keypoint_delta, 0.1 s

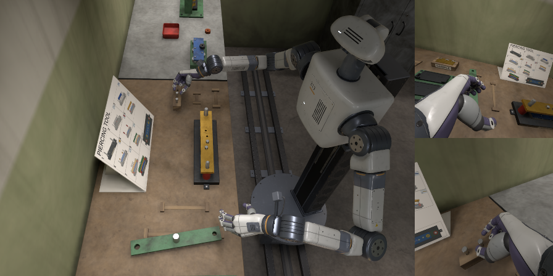R -96 1144 1188, -44 70 -57, -78 1 62, 15, tips 15 26 124, 15 68 125, 6 43 74, -10 40 66, -21 39 60. L 136 1021 486, -28 65 71, 93 0 36, 70, tips 15 -4 124, 21 -90 125, 4 -90 126, -13 -89 122, -28 -92 108. Base. Camera 1219, 3 79 61, 100 -4 0

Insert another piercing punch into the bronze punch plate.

R497510497504500498497500504t500500500i500500500m500500500r500500500l500500500 L500500500496500498504500501t500500500r500500500l500501501 B500500500
